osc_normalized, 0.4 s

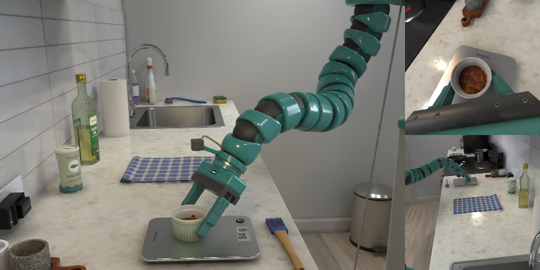R 841 -204 958, 65 -15 -74, -22 -98 0, 72. Camera 1352 335 1327, -69 -68 -25, -70 72 -2

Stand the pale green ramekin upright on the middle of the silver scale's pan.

[0.005, 0.009, 0.004, 0.000, 0.000, 0.001, -0.09]
